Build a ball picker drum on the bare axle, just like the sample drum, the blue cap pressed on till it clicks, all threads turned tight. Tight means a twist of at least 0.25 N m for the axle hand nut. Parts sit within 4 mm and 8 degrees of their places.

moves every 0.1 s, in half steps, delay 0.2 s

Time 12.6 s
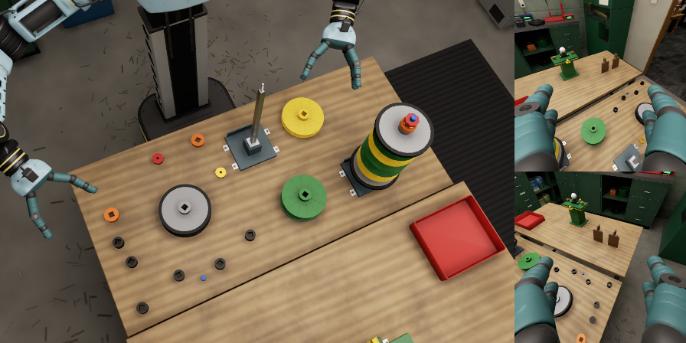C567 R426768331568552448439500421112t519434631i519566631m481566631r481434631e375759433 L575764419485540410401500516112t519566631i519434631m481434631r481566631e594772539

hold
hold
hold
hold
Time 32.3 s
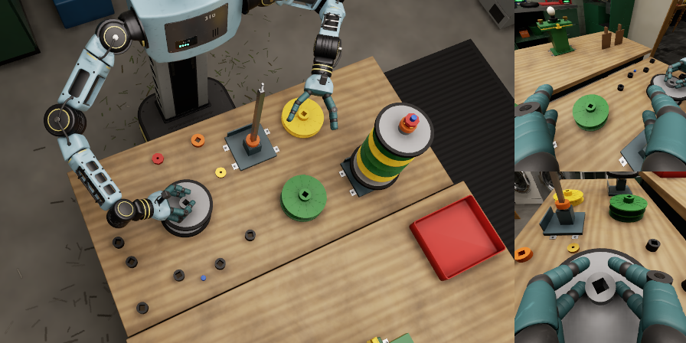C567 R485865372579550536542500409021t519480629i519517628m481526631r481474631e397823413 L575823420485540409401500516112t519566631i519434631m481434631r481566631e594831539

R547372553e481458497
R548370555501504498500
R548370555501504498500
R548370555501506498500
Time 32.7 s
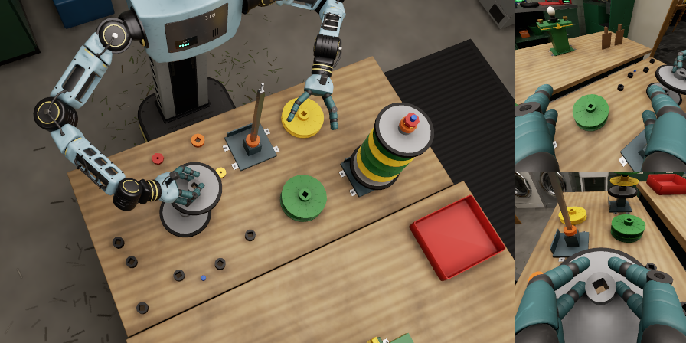C567 R492845380579551535540500409021t519480629i519517628m481526631r481474631e393816413 L575823420485540409401500516112t519566631i519434631m481434631r481566631e594831539

R547370553500508500500
R545370552501510498500
R542370552500512500500
R544368551500516497500e517460483
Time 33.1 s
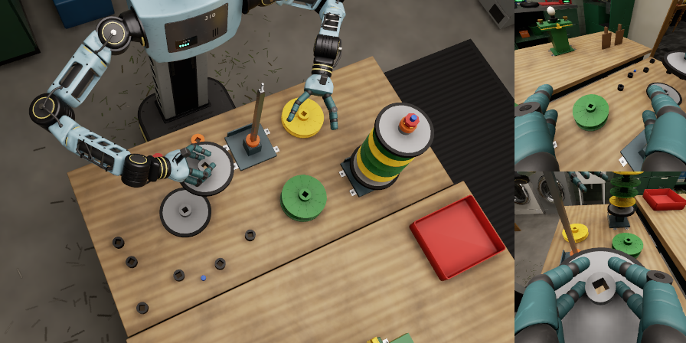C567 R500824388580551531536500407021t519480629i519517628m481526631r481474631e393811412 L575823420485540409401500516112t519566631i519434631m481434631r481566631e594831539

R542368549500518497500e521454481
R540366548500522497500
R539366547501524498500
R539366547501526498500
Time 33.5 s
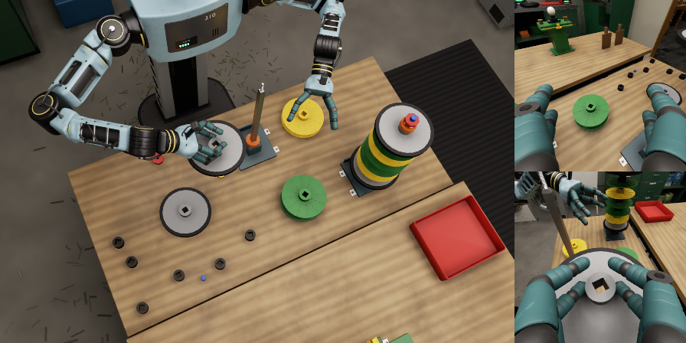C567 R508803395583551523527500404021t519480629i519517628m481526631r481474631e396804409 L575823420485540409401500516112t519566631i519434631m481434631r481566631e594831539

R539368550500528500500
R542378555500528500500
R549392563500526500500
R558420576500522497500e557432489
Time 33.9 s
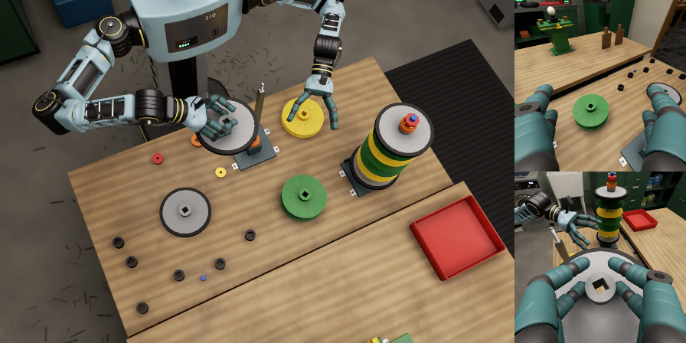C567 R514783402585551511513500401021t519480629i519517628m481526631r481474631e403795405 L575823420485540409401500516112t519566631i519434631m481434631r481566631e594831539

R565448587500520497500
R568480598500516497500
R569502601501512498500
R559514591501508498500
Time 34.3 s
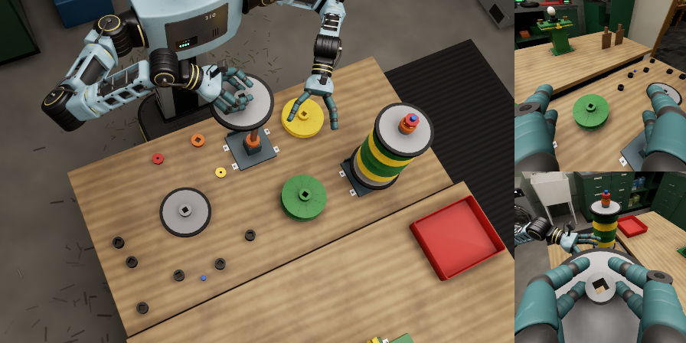C567 R525773415586551501501500400020t519480629i519517628m481526631r481474631e413784403 L575823420485540409401500516112t519566631i519434631m481434631r481566631e594831539

R545516570
R526512543
R510506522
hold
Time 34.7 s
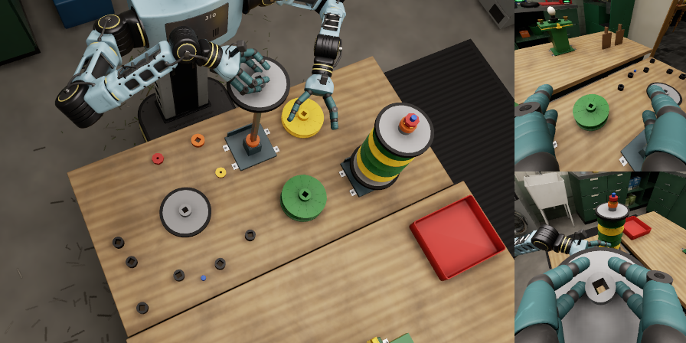C567 R534775427586551498497500400020t519480629i519517628m481526631r481474631e422779403 L575823420485540409401500516112t519566631i519434631m481434631r481566631e594831539

R496500505500500500500
R496498502
hold
hold
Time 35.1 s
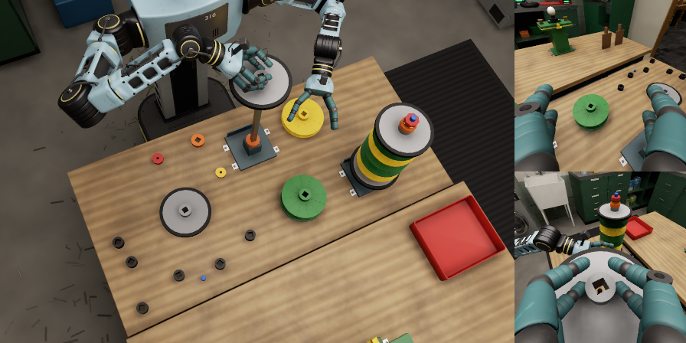C567 R534775428586551498497500400020t519480629i519517628m481526631r481474631e422779403 L575823420485540409401500516112t519566631i519434631m481434631r481566631e594831539

hold
hold
hold
hold
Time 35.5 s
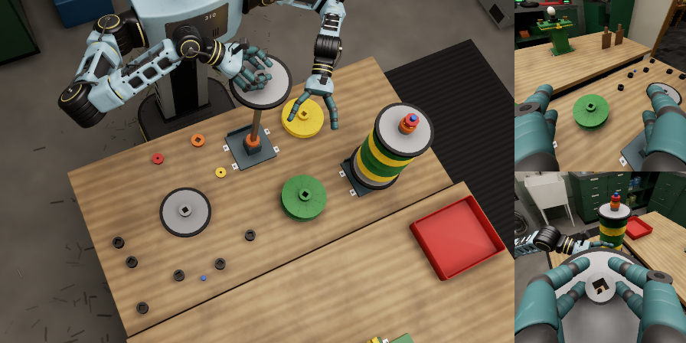C567 R534775428586551498497500400020t519480629i519517628m481526631r481474631e422779403 L575823420485540409401500516112t519566631i519434631m481434631r481566631e594831539

hold
hold
hold
R505510504 L503518518501504498500t500495500i500505500m500505500r500495500
R512522505 L507538535503510500500t500488500i500512500m500512500r500488500
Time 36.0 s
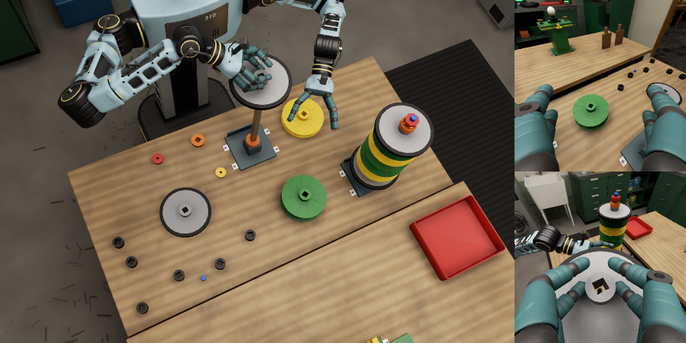C567 R534775428586551498497500400020t519480629i519517628m481526631r481474631e422779403 L575823420485540409401500516112t519566631i519434631m481434631r481566631e594831539

R512538505500498500500 L514566560504518498500t500488500i500512500m500512500r500488500
R507546504e495514496 L519584577506522500500t500489500i500511500m500511500r500489500
R500552503e490518497 L521598589507528498500t500489500i500511500m500511500r500489500e428542575
R496554502 L523602596508532497500t500489500i500511500m500511500r500489500
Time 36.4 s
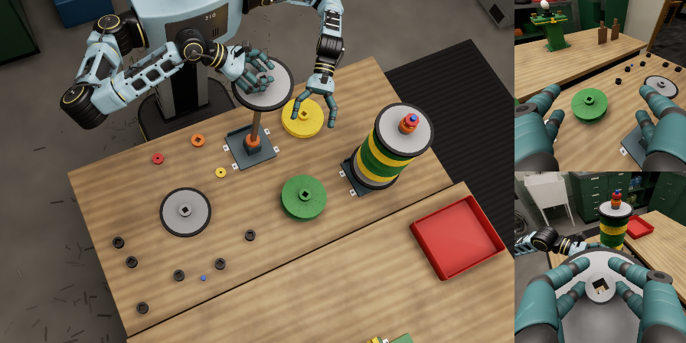C567 R536780428586551498498500400020t519480629i519517628m481526631r481474631e423781402 L577832427478542412403500524091t519553631i519446631m481446631r481554631e589833548

R496560502 L523604599508536497500t500489500i500511500m500511500r500489500
R496570502 L525602600508540497500t500489500i500511500m500511500r500489500
R497590500 L525602603507544498500t500496500i500510500m500510500r500490500
R497610500 L523600602505548497500t500495500i500504500m500504500r500496500
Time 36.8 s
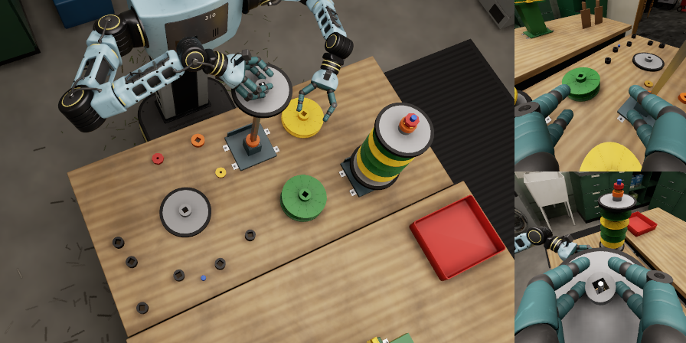C567 R536790428586550498498500400020t519480629i519517628m481526631r481474631e421785402 L581848443464546419409500541065t519539631i519458631m481458631r481542631e577840558

R496628502e485556495 L522598598505548497500t500499500i500500499m500500499r500500499
R496636502 L517594588505544497500t500495499i500505499m500505499r500495499
R496640502 L508584565505534497500t500499500i500503500m500503500r500497500
R497642503 L500570540504524498500t500496500i500506500m500506500r500494500
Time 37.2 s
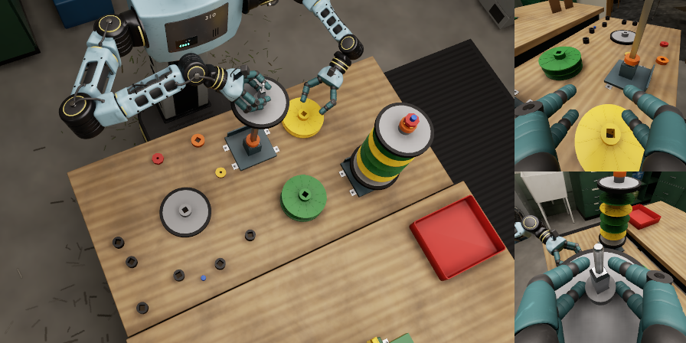C567 R536809428586550498498500400020t519480629i519517628m481526631r481474631e419794401 L584864458446548431422500562056t519535631i519463631m481463631r481537631e573841561

R496642502 L497546519t500501500i500500501m500500501r500500501
R495642503e497580510 Li500499500m500499500r500501500
R495642503e494578513
R495640503e493580518
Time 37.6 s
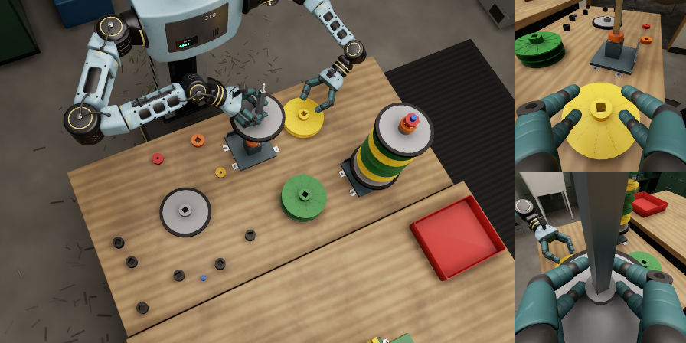C567 R536832428586550498498500400020t519480629i519517628m481526631r481474631e417807401 L585873463439549438428500570052t519534631i519466631m481466631r481534631e573842560

R496638502e496578520
R496630502e496574523 L497498500
R496610502e497560521
R496584502i500500501
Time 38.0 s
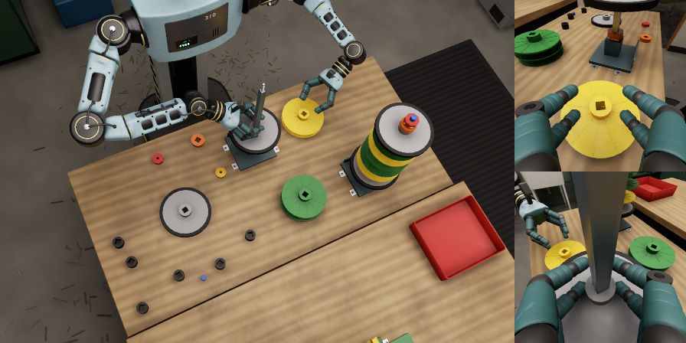C567 R536854428586550498498500400020t519480629i519517628m481526631r481474631e417820404 L585874464439550438429500570053t519535631i519465631m481465631r481535631e573842560

R496552502t500496501i500504501m500495499r500505499
Rt500490502i500512502m500503500r500497500
Rt500486502i500516502m500508501r500492500
R493496502t500489501i500514502m500508501r500491500
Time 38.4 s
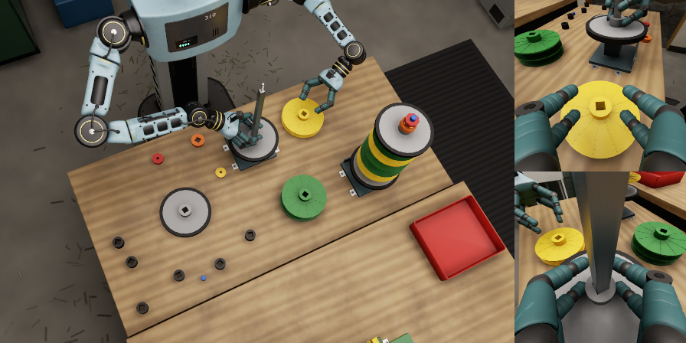C567 R536866428586551498498500400028t519476630i519520630m481527631r481474631e416826407 L585874463439550438429499570053t519535631i519465631m481465631r481535631e573842560

R475488502i500509501m500507500
R450478499t500501500i500501500m500500499r500499500
R429472497500502500500m500498500r500502500
R418470491500504500500
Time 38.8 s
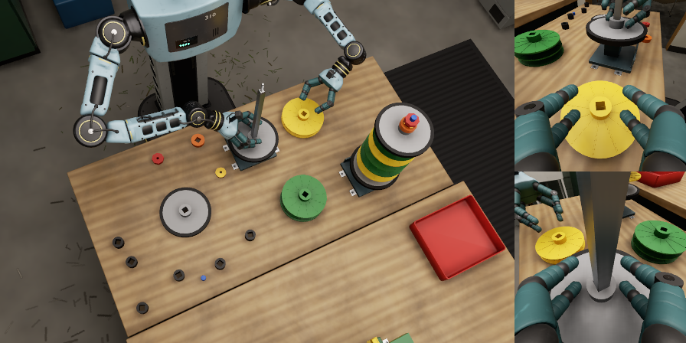C567 R533865428586551498498500400051t519466631i519533631m481534631r481466631e413825407 L585874463439550438429499570053t519535631i519465631m481465631r481535631e573842560

R427474469500508500500
R443480443500512500500e439458513
R458488408500520500500
R466492383500526500500
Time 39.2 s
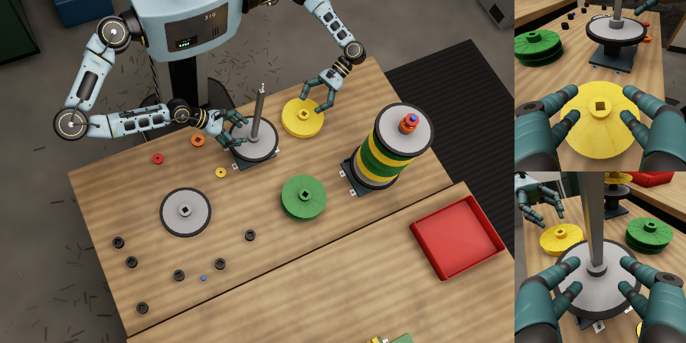C567 R522860424586551495494500400047t519468631i519532631m481532631r481468631e401820410 L585874464439550438429500570053t519535631i519465631m481465631r481535631e573842560

R470496366500530500500
R473498360500532500500
R479504358498536499500
R489510359498540499500e512506495
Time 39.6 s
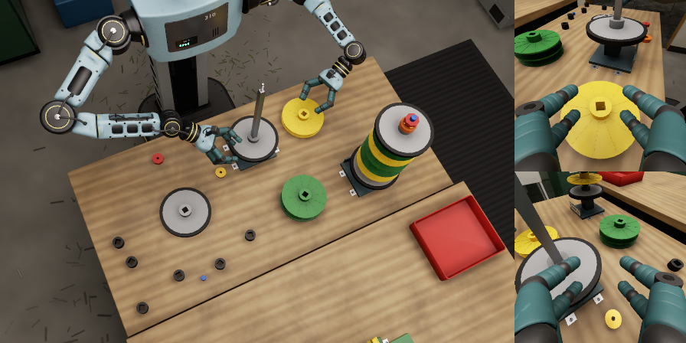C567 R517860404584551483480501402047t519468631i519532631m481532631r481468631e395815411 L585874463439550438429500570053t519535631i519465631m481465631r481535631e573842559

R504520361498544499500e532520488
R520532364497546500500
R539544372497550500500
R554556383497550500500
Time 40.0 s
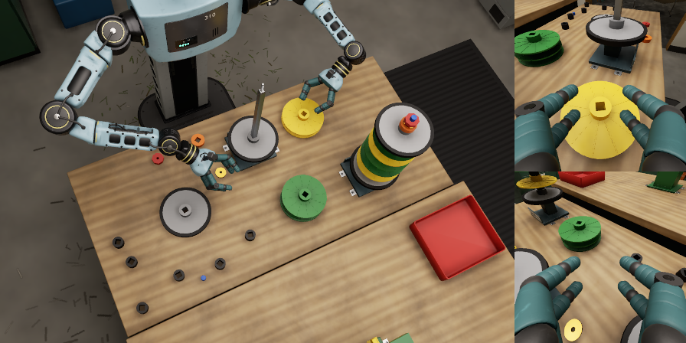C567 R516862381579550465459501409047t519468631i519532631m481532631r481468631e399817410 L585874463439550438428500570053t519535631i519465631m481465631r481535631e573842560

R562562395498550499500e611588500
R562566406498546499500e613594516
R553562427500536500500e600582522
R539554449500524500500e580564524
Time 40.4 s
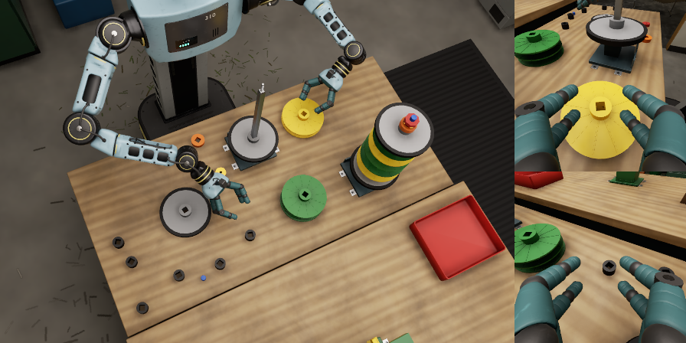C567 R525872362567550445437500423047t519468631i519532631m481532631r481468631e414829409 L585874463439550438428500570053t519535631i519465631m481465631r481535631e573842560

R522536471
hold
hold
hold
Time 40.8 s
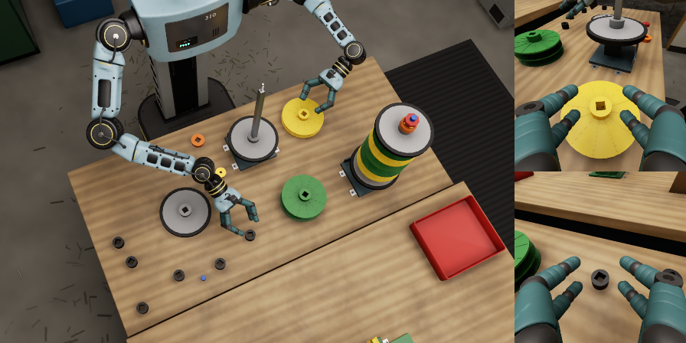C567 R530879355561551439429500430047t519468631i519532631m481532631r481468631e424837411 L585874463439550438429500570053t519535631i519465631m481465631r481535631e573841560

hold
hold
R499500502
L497498500
R497500500 L496498499
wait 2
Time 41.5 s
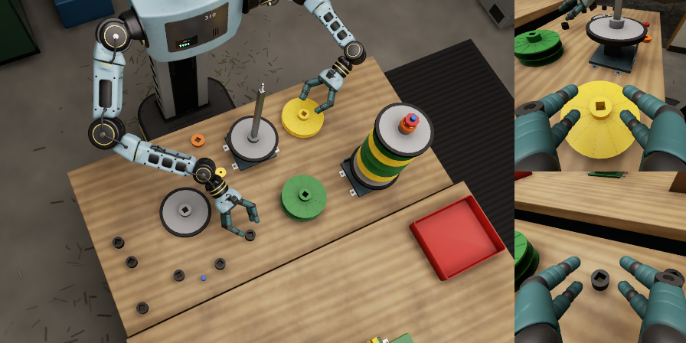C567 R530879355561550439429500430047t519468631i519532631m481532631r481468631e425837412 L585874463439550438429499570053t519535631i519465631m481465631r481535631e573841560

hold
R509510489500504500500
R520522480500506500500
R528534474
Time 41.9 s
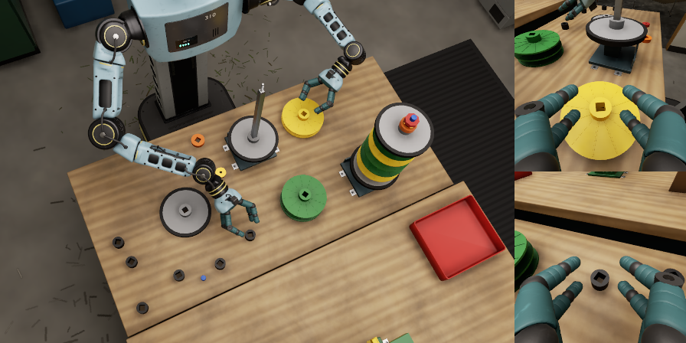C567 R530879354561550438429500430047t519468631i519532631m481532631r481468631e425837412 L584874463439550438429500570053t519535631i519465631m481465631r481535631e573842560

R527538475498506499500e552528519
R518538482e543528521
R509538489t500506500i500494500m500494500r500506500
R504528495t500512500i500488500m500488500r500512500
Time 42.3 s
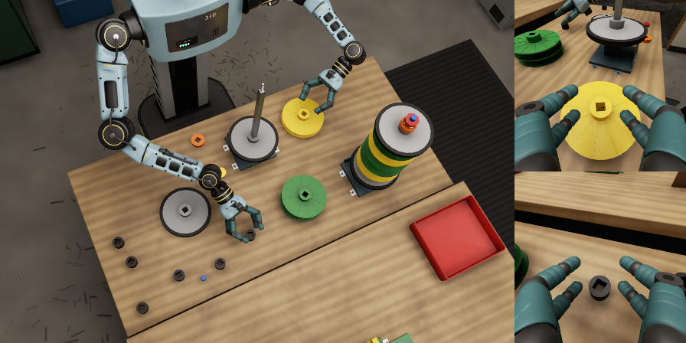C567 R534885350559550436427500432047t519468631i519532631m481532631r481468631e433841414 L584874463439550438429499570053t519535631i519465631m481465631r481535631e573842560

R500518500t500513500i500488500m500488500r500512500 L497498500
Rt500506500
R497496500t500503498i500496498m500494498r500505498
R499478502t500504497i500494497m500490496r500510496
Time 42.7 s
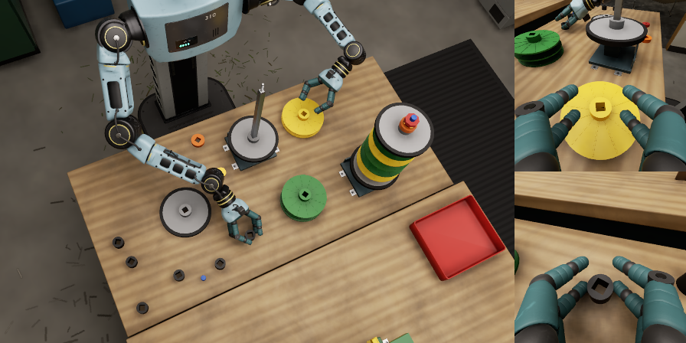C567 R535889349559550436426500432023t519481631i519520631m481523632r481477632e435843415 L584874463439550438429500570053t519535631i519465631m481465631r481535631e573842560

R500456506500498500500t500504498i500494498
R505426522500488500500i500496499m500490497
R507406541500478500500
R515394563500466500500r500509498e455446464
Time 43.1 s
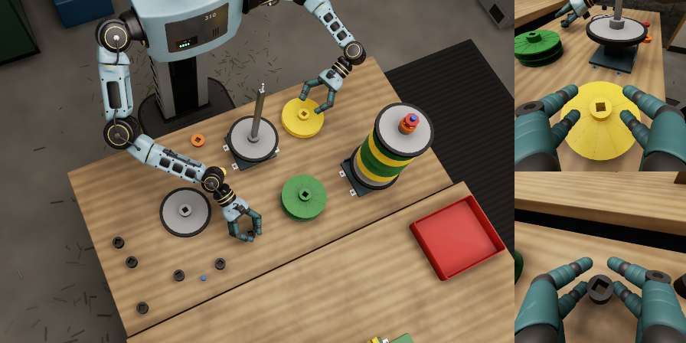C567 R535884350559550437427500432014t519484629i519515629m481523631r481477631e433841414 L584874463439550438429499570053t519535631i519465631m481465631r481535631e573842560

R519390577500458500500e455438461
R522392588500452500500e460430460
R523394593502450501500e468428464
R523394596502448501500e475424468
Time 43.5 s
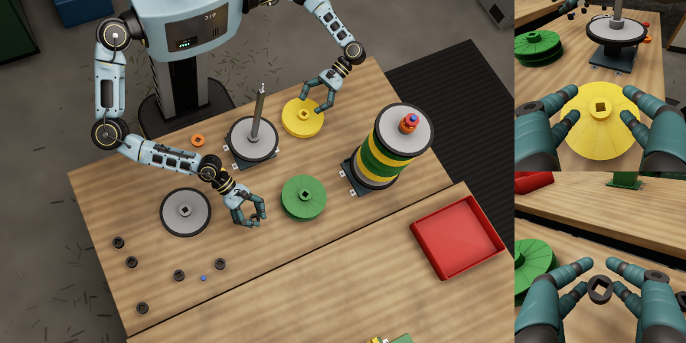C567 R539867361571550449442499418013t519485629i519514629m481522631r481477631e426833408 L584874463439550438429499570053t519535631i519465631m481465631r481535631e573842560

R523392596501448498500e484422470
R523392596501448498500
R523392593501448498500
R522390591500448500500
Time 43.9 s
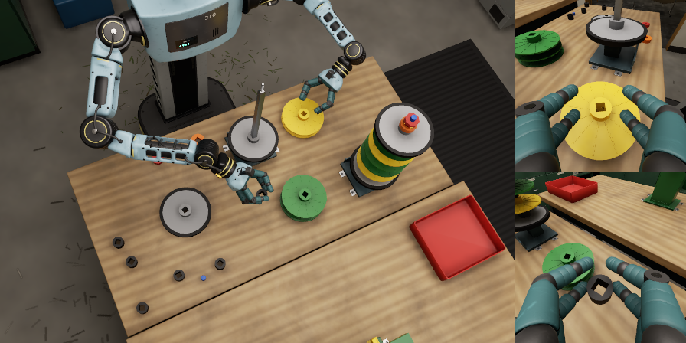C567 R543850377582550471466500406013t519485629i519514629m481522631r481477631e422821404 L584874463439550438429499570053t519535631i519465631m481465631r481535631e573842560

R521388589500448500500
R519386585500446500500
R519384582501446498500
R516382577501446498500
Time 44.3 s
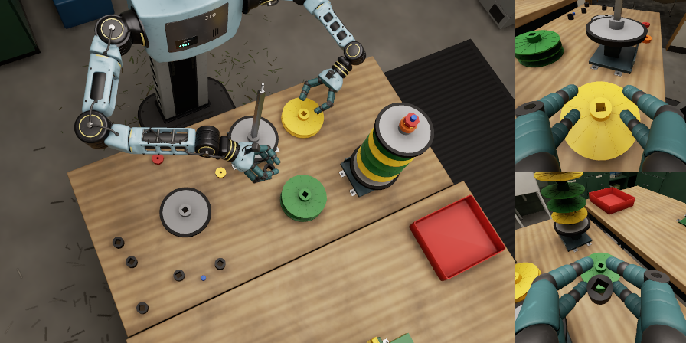C567 R547833391586550494493499400013t519485629i519514629m481522631r481477631e423811401 L584874463439550438429499570053t519535631i519465631m481465631r481535631e573842560

R515380571501448498500
R512376566501448498500
R509374560501448498500
R506372555501448498500e568456501
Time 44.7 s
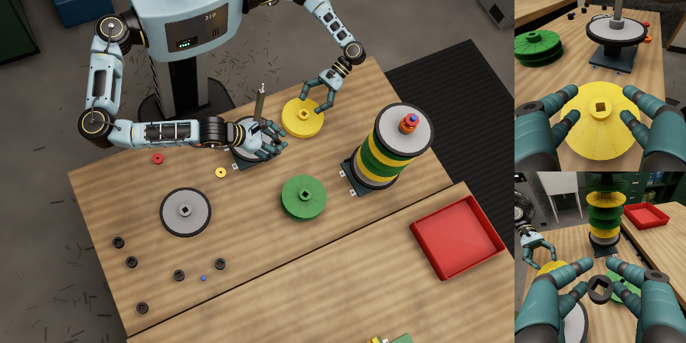C567 R550814403584550519522500402013t519485629i519514629m481522631r481477631e429805400 L584874463439550438429499570053t519535631i519465631m481465631r481535631e573842560

R502372549500448500500
R501374545500448500500
R493378544501448498500
R480394548501448498500
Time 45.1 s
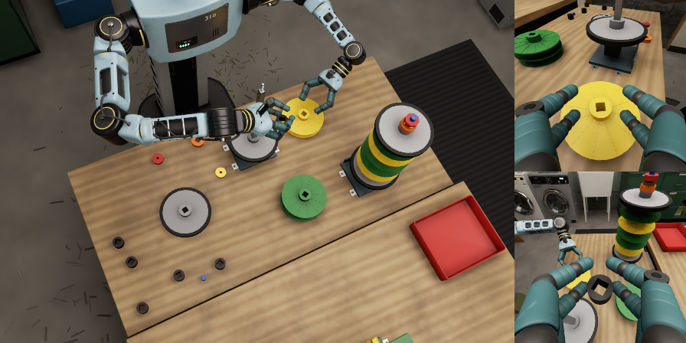C567 R551794411575551542549500413013t519485629i519514629m481522631r481477631e440798400 L584874463439550438429500570053t519535631i519465631m481465631r481535631e573842560

R461412551501450498500
R440438554500452500500
R426462555500454500500
R424484548500462500500e485506495
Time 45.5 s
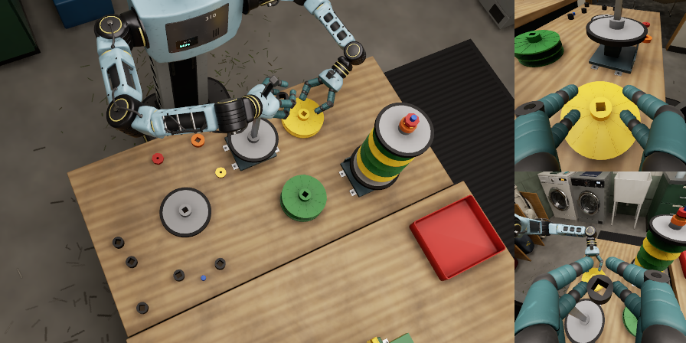C567 R546779420561550562571500430013t519485629i519514629m481522631r481477631e449791403 L584874463439550438429499570053t519535631i519465631m481465631r481535631e573842560

R433498538500470500500e480510493
R455504525500482500500e484510494
Re490504497
hold
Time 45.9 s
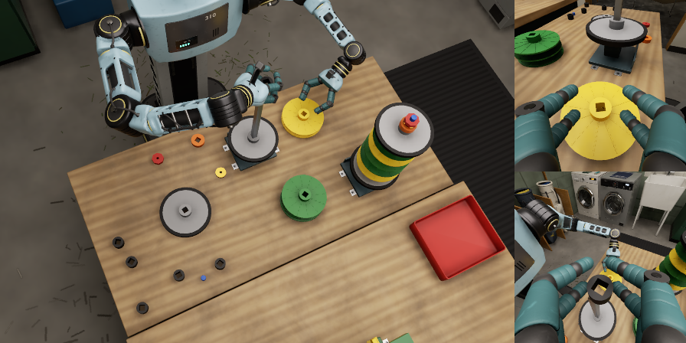C567 R536777427549550572583500444013t519485629i519514629m481522631r481477631e447792402 L584874463439550438429499570053t519535631i519465631m481465631r481535631e573842560

hold
hold
R494500500
hold
